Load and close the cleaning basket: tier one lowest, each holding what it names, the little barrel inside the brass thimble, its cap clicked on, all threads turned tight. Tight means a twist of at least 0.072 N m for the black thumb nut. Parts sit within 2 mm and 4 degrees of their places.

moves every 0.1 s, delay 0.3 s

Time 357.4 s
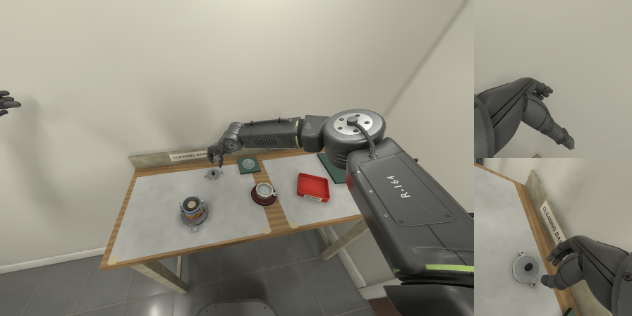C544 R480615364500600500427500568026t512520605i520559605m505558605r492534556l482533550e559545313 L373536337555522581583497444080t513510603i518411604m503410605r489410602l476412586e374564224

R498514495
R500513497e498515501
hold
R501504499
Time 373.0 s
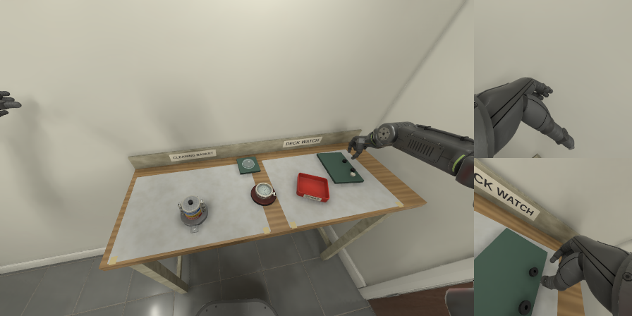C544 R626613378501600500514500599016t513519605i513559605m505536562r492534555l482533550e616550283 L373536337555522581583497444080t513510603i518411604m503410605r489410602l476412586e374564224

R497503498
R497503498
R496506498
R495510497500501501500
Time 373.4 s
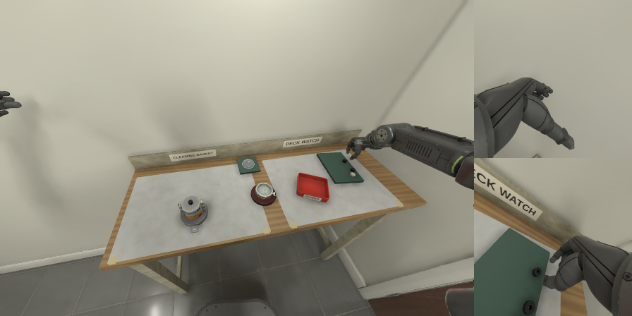C544 R625614377501600500514500599016t512519604i513560605m505537562r492534556l482533550e616550282 L373536337555522581583497444080t513510603i518411604m503410605r489410602l476412586e374564224

R495514497
R497515498
R499513499
hold
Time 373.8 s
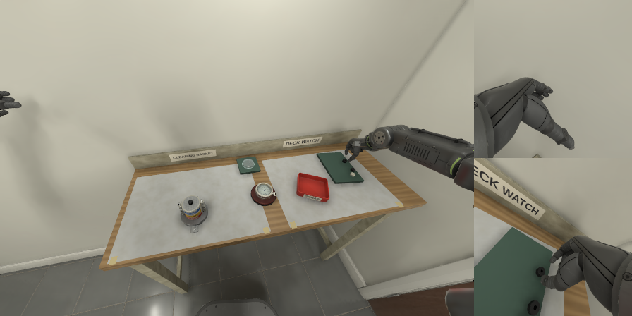C544 R623616377500600500514500599016t513519604i513560605m505536562r492534556l482533550e616551282 L373536337555522581583497444080t513510603i518411604m503410605r489410602l476412586e374564224

hold
hold
hold
hold
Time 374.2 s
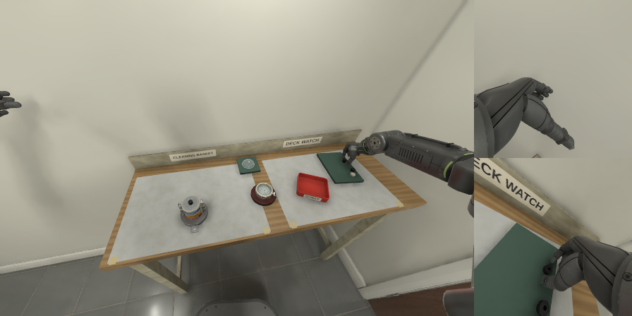C544 R623621377500600500514500599016t513519604i513560605m505536562r492534556l482533550e615553283 L373536337555522581583497444080t513510603i518411604m503410605r489410602l476412586e374564224

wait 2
Rt500505500i500495500
hold
Ri500495500
Rt500504500i500495500
Rt500503500i500495500
Rt500503500i500495500
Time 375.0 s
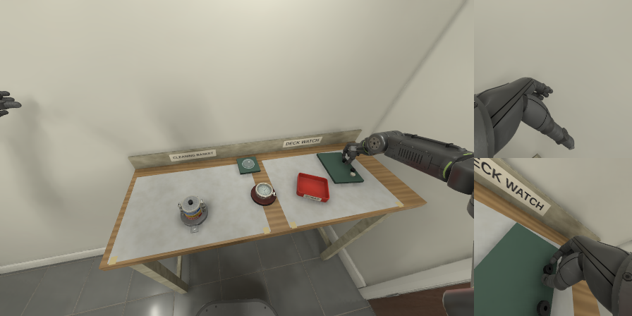C544 R623621377500600500514500599012t513522604i513556605m505536562r492534556l482533550e615553283 L373536337555522581583497444080t513510603i518411604m503410605r489410602l476412586e374564224

hold
Rt500504499i501495499l501500499
Rt500508498i501493497m500500497r500500497l501500498
hold
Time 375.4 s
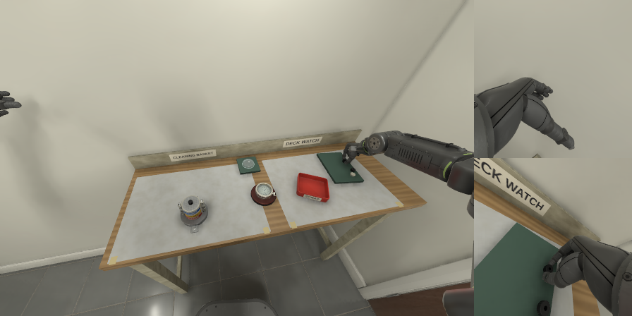C544 R623621377500600500514500599006t513525605i513552606m505536562r492534556l482533550e615553283 L373536337555522581583497444080t513510603i518411604m503410605r489410602l476412586e374564224

Rt501509498i501492498l501500498
Rm500500497r500500498l501500498
Ri501492498r500500498
Rm500500497r500500498l500500498
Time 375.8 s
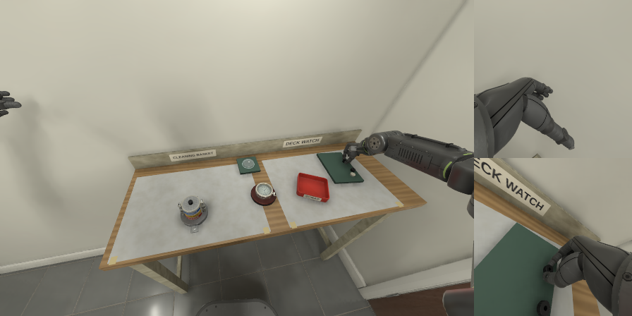C544 R623621377500600500514500599005t512526604i513550605m505537560r492534554l482533549e615553283 L373536337555522581583497444080t513510603i518411604m503410605r489410602l476412586e374564224

hold
Rm500500497r500500498l500500498
R500498499
R500490499e501493500
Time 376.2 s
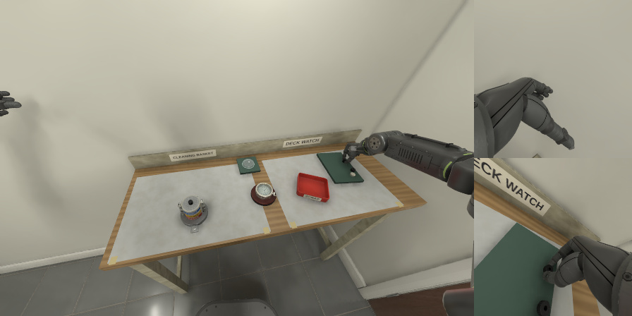C544 R623621377500600500514500599005t512526605i513551606m505537557r492534551l483533547e615553283 L373536337555522581583497444080t513510603i518411604m503410605r489410602l476412586e374564224

R499479499501499499500e502488496
R496462497504498498500e508480488
R490449494508495496500
R478444488512493494500
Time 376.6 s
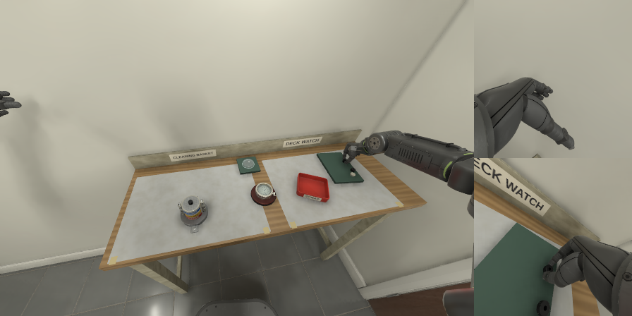C544 R623620377500600500514500599005t512526605i513551606m505537555r492533550l482533545e615553283 L373536337555522581583497444080t513510603i518411604m503410605r489410602l476412586e374564224

R464448483516491492500
R451460478518490492500
R442471476519489492500
R438482474520489493500
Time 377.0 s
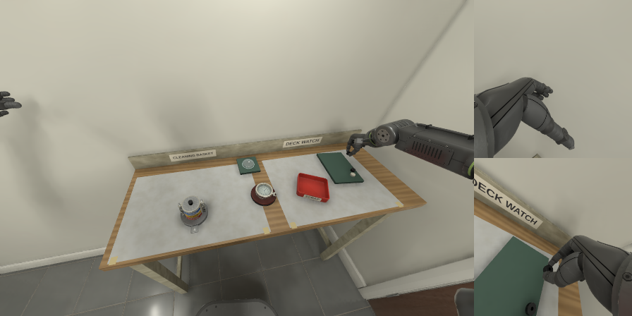C544 R620606376504600507510492599005t512526605i513551606m505537554r492533550l482533545e619546277 L373536337555522581583497444080t513510603i518411604m503410605r489410602l476412586e374564223

R435489473520488493500
R434495472520487494500
R433498472518486495500
R433500472515485497500
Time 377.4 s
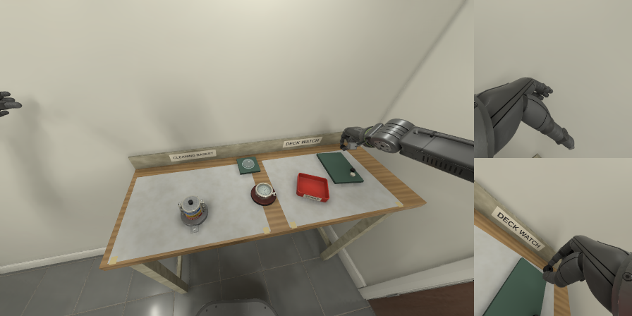C544 R603595369512595529497471596005t512526605i513551606m505537554r492533550l482533545e625546265 L373536337555522581583497444080t513510603i518411604m503410605r489410602l476412586e374564224

R432501473511485499500e497502507
R433501473506485500500
R433501474502484501500
R434501474499484501500
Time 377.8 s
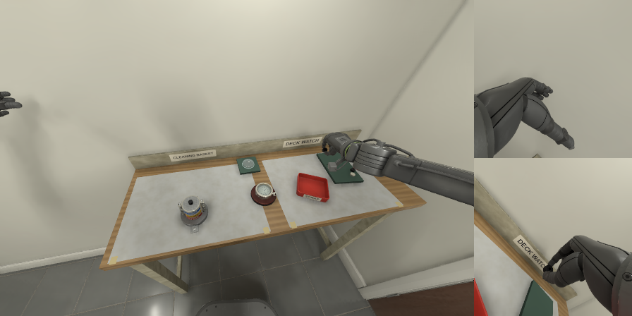C544 R581593361512586550481453586005t512526605i513551606m505537554r492533550l482533545e627550262 L373536337555522581583497444080t513510603i518411604m503410605r489410602l476412586e374564224

R435500474499484501500
R435500474499484501500e483496531
R435500474499484501500e482495533
R434500475499484502500e479495536
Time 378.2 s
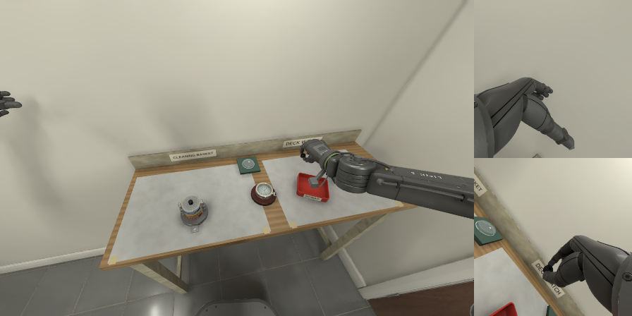C544 R558593353502583556466448579005t512526605i513551606m505537554r492533550l482533545e625549267 L373536337555522581583497445080t513510603i518411604m503410605r489410602l476412586e374564224

R435500475498484502500e475497537
R435500474498484502500e472497538
R435500474496484502500e467495539
R434499475493484500500
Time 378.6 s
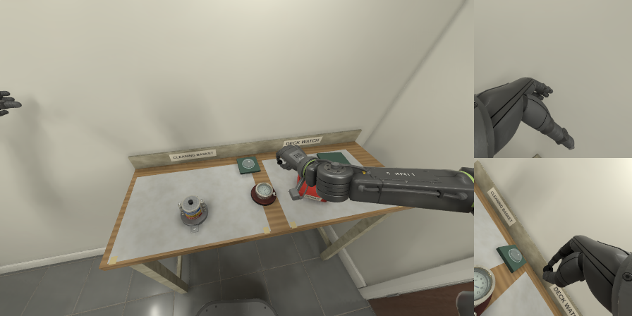C544 R536593344492584554453449572005t512526605i513551606m505537554r492533550l482533545e619548278 L373536337555522581583497445080t513510603i518411604m503410605r489410602l476412586e374564224

R434498476488485498500
R434499476485485495500e446476539
R434500476483486493500e439469536
R434502477482486491500e432466531
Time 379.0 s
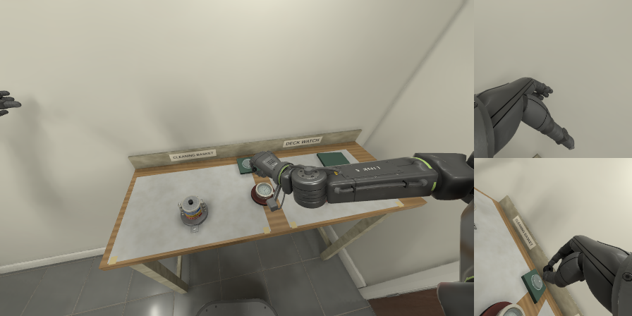C544 R513593336481586548441451564005t512526605i513550606m505537554r492533550l482533545e608546291 L373536337555522581583497445080t513510603i518411604m503410605r489410602l476412586e374564224

R434504477482487490500e427468526
R434507477483488489500e423472520
R435510477484489488500e420477514
R438514478486490488500e421485508
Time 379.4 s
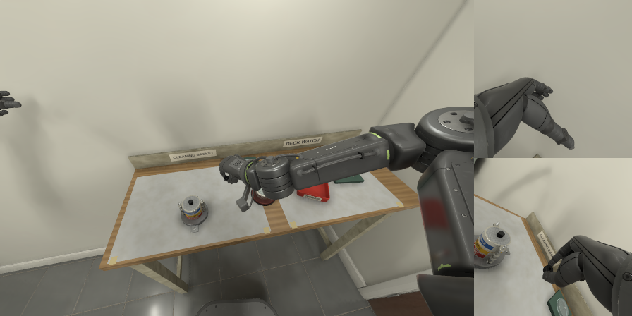C544 R491594328481594528428467561005t512526605i513550606m505537554r492533550l482533545e589538304 L373536337555522581583497445080t513510603i518411604m503410605r489410602l476412586e374564224

R443516479489492490500
R456514483492494493500
R470511488495496496500
R485506494t502508498m500501500r500501499l500501499
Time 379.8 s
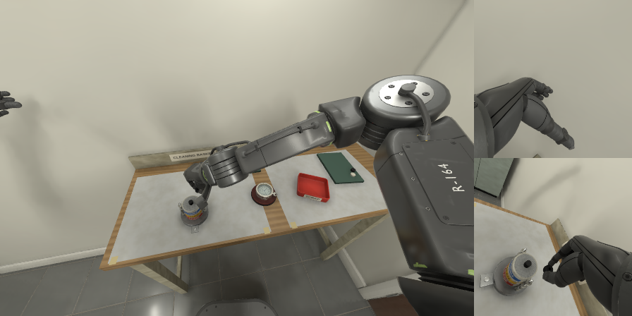C544 R469598320493599508417490555005t512526605i513550606m505537554r492533550l482533545e563529309 L373536337555522581583497445080t513510603i518411604m503410605r489410602l476412586e374564224

R495503497
hold
hold
Ri501493498r499501499l500501500
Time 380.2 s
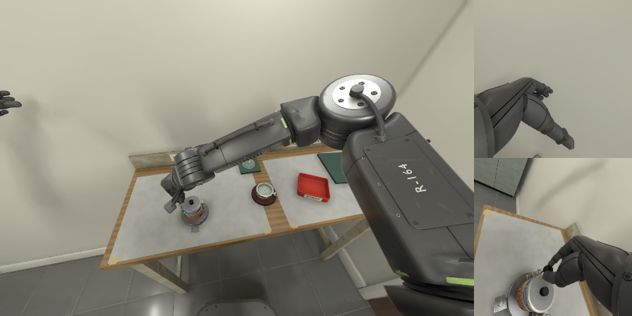C544 R457602315500600500414500551005t513526605i513550606m505537554r492533549l482533545e548530310 L373536337555522581583497445080t513510603i518411604m503410605r489410602l476412586e375564224

hold
hold
hold
hold
hold
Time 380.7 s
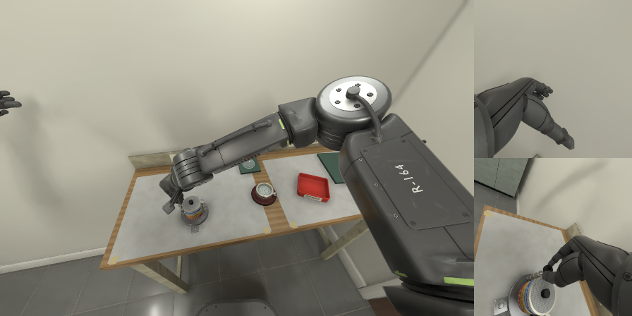C544 R457602315500600500414500550005t513526605i513551606m505538554r491535548l482534544e548530310 L373536337555522581583497444080t513510603i518411604m503410605r489410602l476412586e374564224

R502499499
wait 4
R501501499500499499500
R501503499
R501505499
R501506499
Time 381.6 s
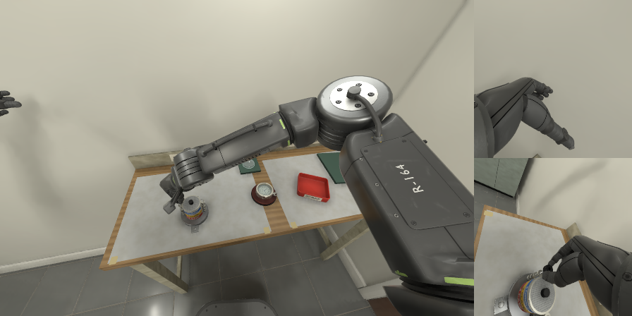C544 R457602315500600500414500550005t513526605i513551606m505538554r491535548l482534544e548530310 L373536337555522581583497444080t513510603i518411604m503410605r489410602l476412586e374564224

R501506499
R501505499
R502505499
R502505499
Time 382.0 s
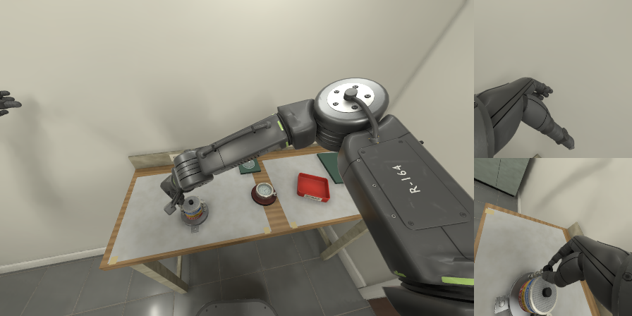C544 R457604315501600500413501550005t513526605i513551606m505538554r491535548l482534544e547531310 L373536337555522581583497444080t513510603i518411604m503410605r489410602l476412586e374564224

R501506499t500509498r500501500
R501505499
hold
R501499499
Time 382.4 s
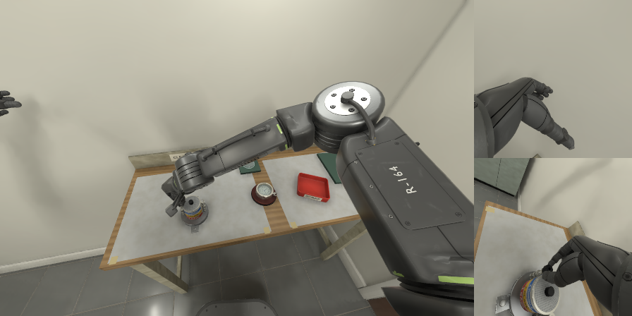C544 R457606315501600500413501550005t514526605i513551606m505538554r491535548l482534544e547533310 L373536337555522581583497444080t513510603i518411604m503410605r489410602l476412586e374564224

hold
hold
hold
hold
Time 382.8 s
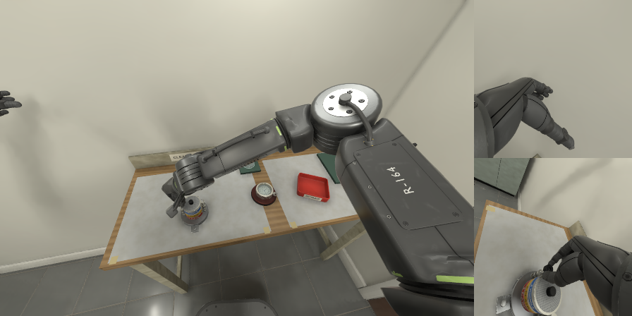C544 R457606315500600500413501550005t513526605i513551606m505538554r491536548l482535544e547533311 L373536337555522581583497444080t513510603i518411604m503410605r489410602l476412586e374564224

hold
Rt500506498i501495498
Rt500502500i500498500
Rt500499500i500501500
Rt500499500i500501500
Rt500498500i500502500
Rt500498500i500503500
Rt500496500i499504500
Ri499504500m500500501r500500501l500500501
Rt500499500m500501503l500498502
Ri500501500m500499505r500497503l501498503
Rm500499505r500498503l500499502
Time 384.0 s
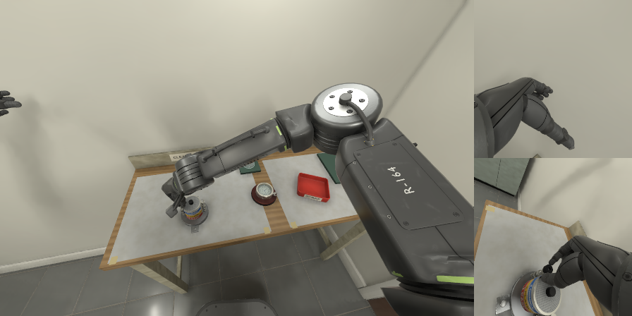C544 R457606315501600500413501550012t513522605i513555606m505538554r491536548l482535544e547533310 L373536337555522581583497444080t513510603i518411604m503410605r489410602l476412586e374564224

R502499499t499501499m500500502r500499502l500500502
R502499498501500501500m500500502r500500502
Rm500500502l501500501
Rm500500502r500500502l501500501
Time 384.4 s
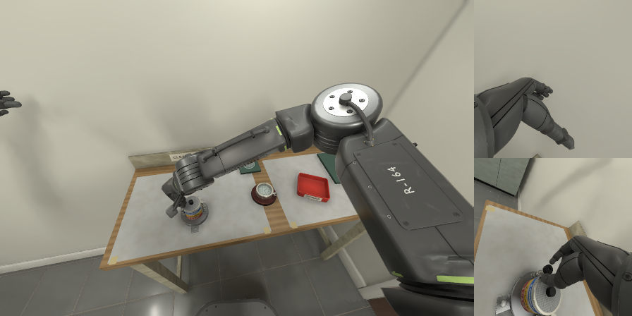C544 R457606315501600500413501550013t513521605i512557606m506537559r491534551l482533547e547533310 L373536337555522581583497444080t513510603i518411604m503410605r489410602l476412586e374564224

Rm500500502l501500501
Rr500500502l500500501
Rl500500502
Ri500497499r500500502
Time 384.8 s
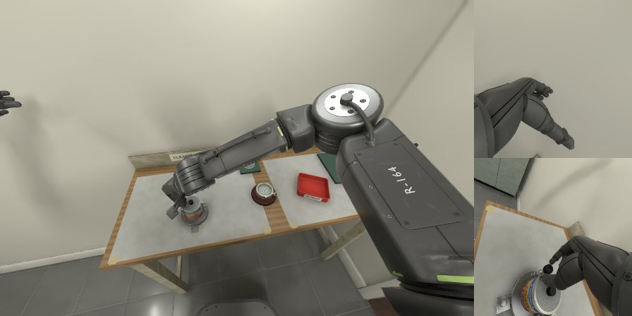C544 R457606315500600500413500550012t512522604i513557606m506537562r491534554l482533548e547533310 L373536337555522581583497444080t513510603i518411604m503410605r489410602l476412586e374564224

Rt500504500i500493499
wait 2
Rt500503500i500501500
R502500499t500501500i500498500
Rt501505499i501494498m500500499r500500499l500500499
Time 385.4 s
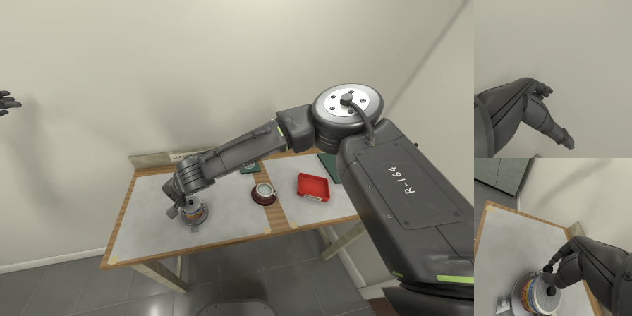C544 R457606315500600501413500550007t512525604i513552605m506537562r491534556l482533550e548533310 L373536337555522581583497444080t513510603i518411604m503410605r489410602l476412586e374564224

Rt501506498i502491497m500500497r500500497l501500498
Rt501506498i502491497
Rm500500497l501500498
Ri501492498m500500497r500500498l500500498
Rt500506499r500500498
Rm500500497r500500498l500500498
hold
Rm500500498r500500498l501501498
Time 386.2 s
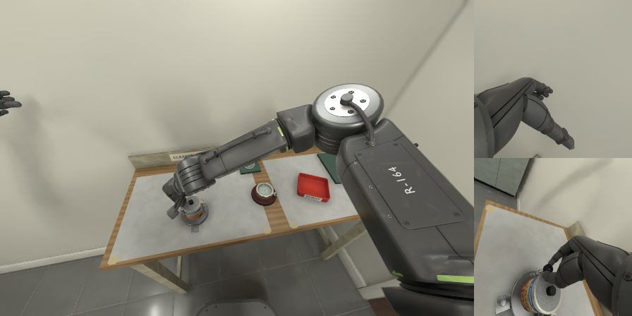C544 R457606315500600501413500550005t513527604i514551605m506537558r492534552l482533547e548533310 L373536337555522581583497444080t513510603i518411604m503410605r489410602l476412586e374564224

hold
hold
hold
Rm500500499r500501499l500501499
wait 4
Rt501507498i501494498m500500501r500500501
Rt500498500i500502500m500500502l500500501
Rt499495500i500505500r500500502l500500502
R501499499t496496500i503504500m500500502r500499502
Rt492499500i508501500m500500502r500499502l500499502
Rt489504500i511496500m500500502r500500502
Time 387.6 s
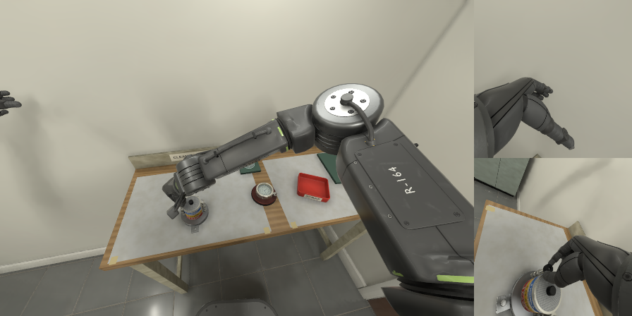C544 R457606315500600501413500550005t513527604i513552605m506537555r492535549l482535544e548533310 L373536337555522581583497444080t513510603i518411604m503410605r489410602l476412586e374564224

Rt490506500i510494500m500500502r500500502
Rt496507500i504493500l501500501
Rt503508500i498492499m500500501
Rt507509499i494490498m500500501r500500501
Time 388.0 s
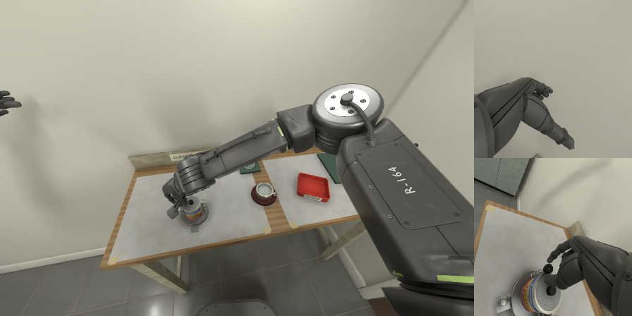C544 R457606315500600500413500550009t506524604i521555605m506537558r492534552l482534546e548533310 L373536337555522581583497444080t513510603i518411604m503410605r489410602l476412586e374564224

Rt509506500i495493498l500500501
hold
Rt508505499i497495498
Ri496495497
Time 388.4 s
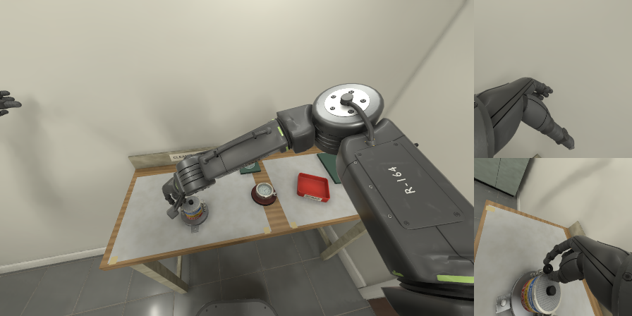C544 R457606315500600501413500550000t503531605i523547605m506537559r492534553l483534547e548533310 L373536337555522581583497444080t513510603i518411604m503410605r489410602l476412586e374564224

Rt508506498i495495497
Rt509506497i495494497m500500501
Ri495493497
Rt507508497
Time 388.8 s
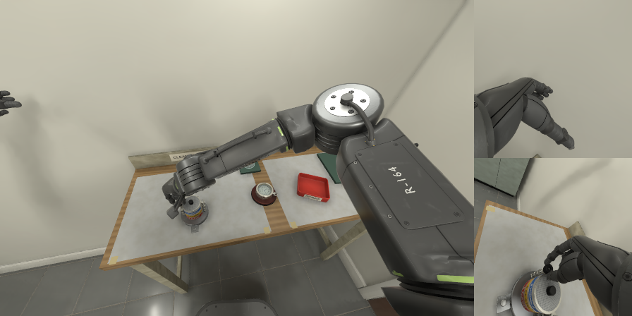C544 R457606315500600501413500550001t505530605i521548606m506537559r492534554l482534548e548533311 L373536337555522581583497444080t513510603i518411604m503410605r489410602l476412586e374564224

Rt507509497r500500501
Rt503500500i498500500
Rt502497500i499503500
Rt501495500i499505500
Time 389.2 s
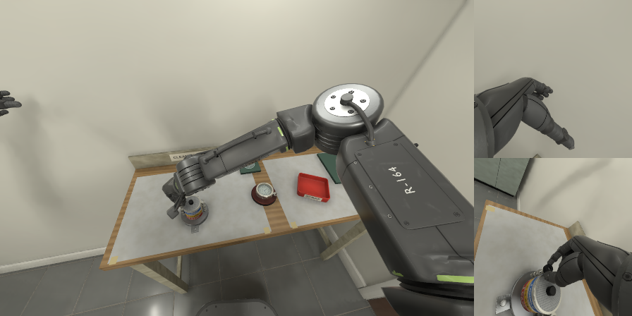C544 R457606315500600501413500550004t511527604i515551605m506537560r492534554l482534548e548533310 L373536337555522581583497444080t513510603i518411604m503410605r489410602l476412586e374564224

Rt499496500i501504500
Rt494498500i506501500
Rt488503500i510497500
Rt487506500i511494500
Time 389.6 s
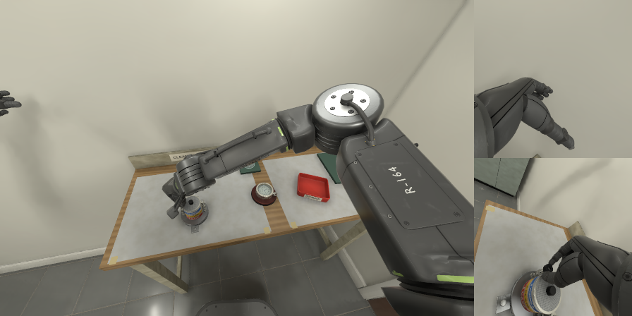C544 R457606315500600501413500550008t514525605i513554605m506537560r492534554l482534548e548533310 L373536337555522581583497444080t513510603i518411604m503410605r489410602l476412586e374564224

Rt492507500i507494500
Rt500508499i501493499
Rt506509499i496491498
Rt508509498i494490497
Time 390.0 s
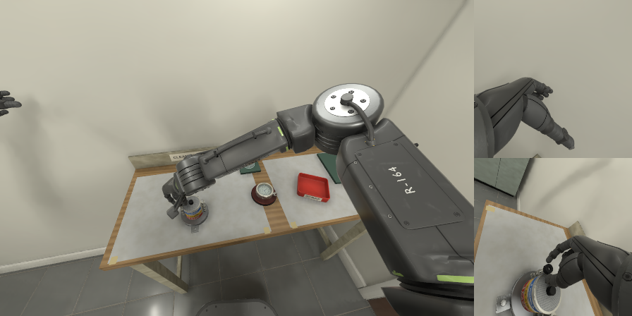C544 R457606315500600500413500550008t504525605i522553606m506537560r492534554l482534548e548533310 L373536337555522581583497444080t513510603i518411604m503410605r489410602l476412586e374564224

Rt508505499i496494498
Ri496495498
hold
Rt508505499i496495498
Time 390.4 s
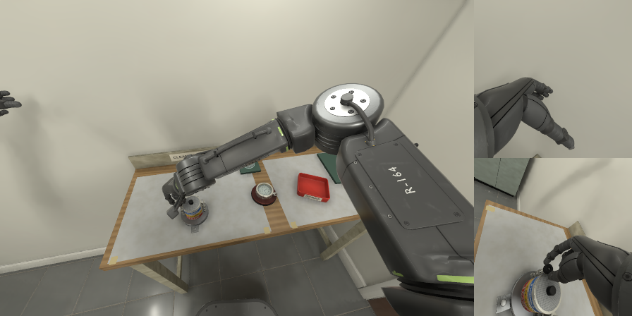C544 R457606315500600501413500550000t503531604i523547605m506537560r492534554l482534548e548533310 L373536337555522581583497444080t513510603i518411604m503410605r489410602l476412586e374564224

Rt509506498i496494497
Rt509506498i495494497
Rt509507497i495493497
Rt508508497
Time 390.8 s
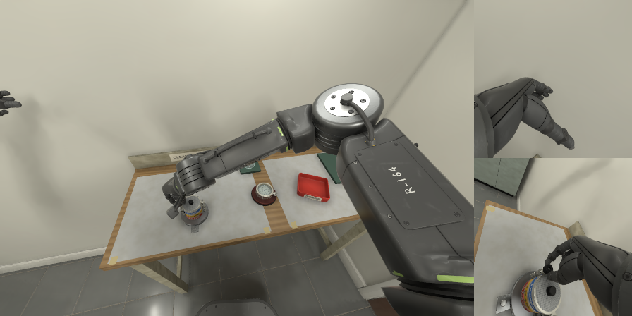C544 R457606315500600500413500550001t505530604i521549606m506537560r492534554l482534548e548533310 L373536337555522581583497444080t513510603i518411604m503410605r489410602l476412586e374564224

Rt507509497
Rt503498500i499501500
Rt501495500i499504500
Rt500495500i500504500
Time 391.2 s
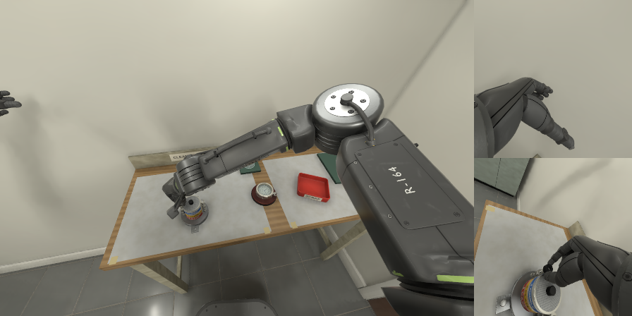C544 R457606315500600500413500550005t511527604i514551605m506537560r492534554l482534548e548533310 L373536337555522581583497444080t513510603i518411604m503410605r489410602l476412586e374564224

Rt496497500i504503500
Rt490501500i509500500
Rt488505500i512496500
Rt490507500i509494500
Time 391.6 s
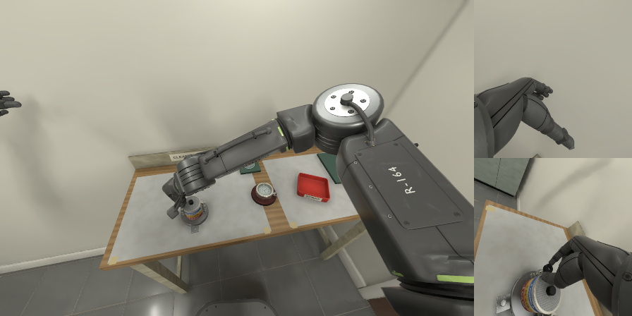C544 R457606315500600501413500550010t514523604i513554605m506537560r492534554l482534548e548533310 L373536337555522581583497444080t513510603i518411604m503410605r489410602l476412586e374564224

Rt497508499i503493499
Rt503509499i497491498
Rt507509499i494490498
Rt508505500i496493499
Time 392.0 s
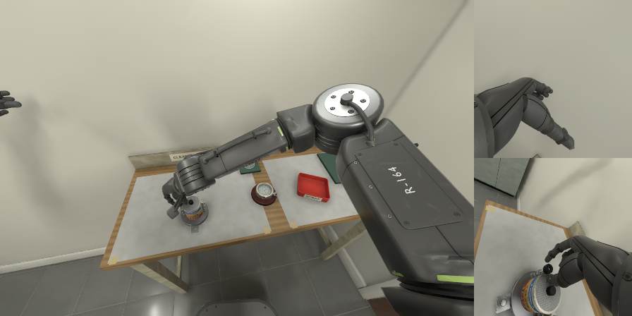C544 R457606315500600500413500550006t502526605i524552606m506537560r492534554l482534548e548533310 L373536337555522581583497444080t513510603i518411604m503410605r489410602l476412586e374564224

Ri496494498
Rt508505499i497495497
Ri496495497
Rt509505498i496495497
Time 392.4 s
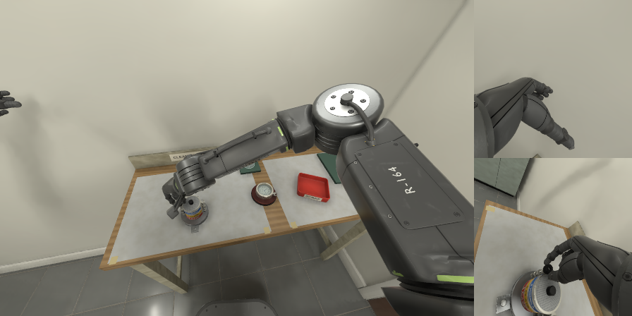C544 R457606315500600501413500550000t503531604i522547606m506537560r492534554l482534548e548533311 L373536337555522581583497444080t513510603i518411604m503410605r489410602l476412586e374564224

Rt509506498i495494498
Rt509506497
Rt508508497i496492497
Rt507509497
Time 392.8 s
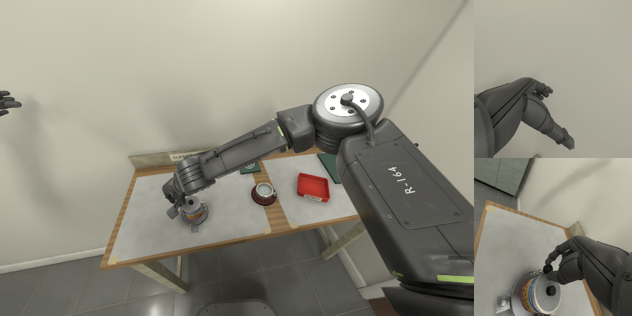C544 R457606315500600500413500550001t506529605i520549605m506537560r492534554l482534548e548533310 L373536337555522581583497444080t513510603i518411604m503410605r489410602l476412586e374564224

Rt504499500i498500500
Rt503497500i499503500
Rt501495500i499504500
Rt498497500i502503500
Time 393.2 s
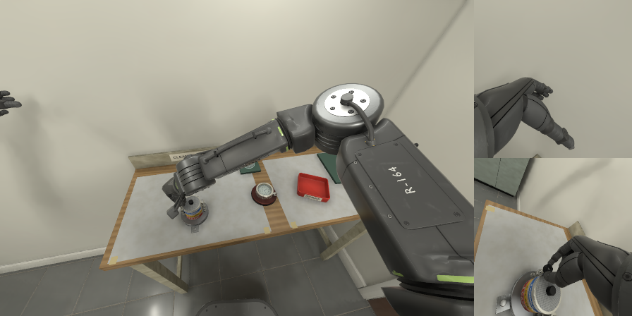C544 R457606315500600501413500550005t511527604i514552606m506537560r492534554l482534548e548533310 L373536337555522581583497444080t513510603i518411604m503410605r489410602l476412586e374564224

R501500499t492499500i507501500
Rt488503500i511497500
Rt488506500i511495500
Rt494507499i506494499
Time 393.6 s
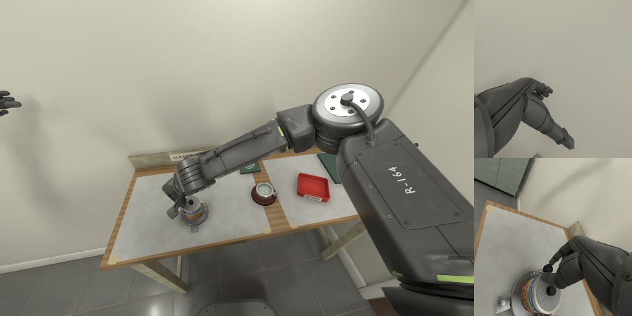C544 R457606315500600501413500550011t513523604i513555606m506537560r492534554l482534548e548533311 L373536337555522581583497444080t513510603i518411604m503410605r489410602l476412586e374564224

Rt502508499i500492498
Rt507510499i495490498
Rt508509499i495491498
Rt507505500i496495499
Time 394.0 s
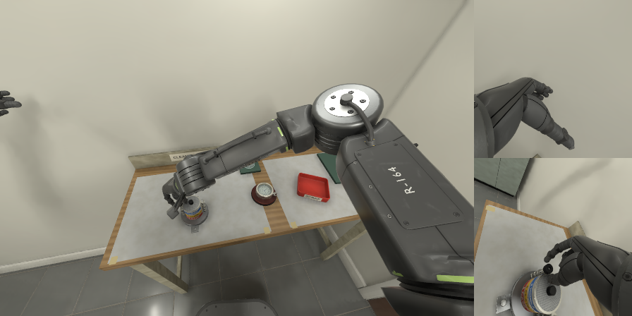C544 R457606315500600501413500550004t501527605i525551606m506537560r492534554l482534548e548534311 L373536337555522581583497444080t513510603i518411604m503410605r489410602l476412586e374564224

Rt507504499
Rt508504499i496495498
Rt508505498i495495497
Rt509506498
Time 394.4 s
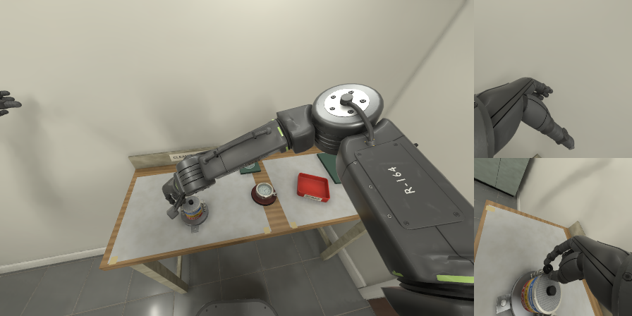C544 R457606315500600501413500550000t504531604i522547605m506537560r492534554l482534548e548534311 L373536337555522581583497444080t513510603i518411604m503410605r489410602l476412586e374564224

Rt509507498i496494497
Ri496493497
Rt507508497
Rt506509497
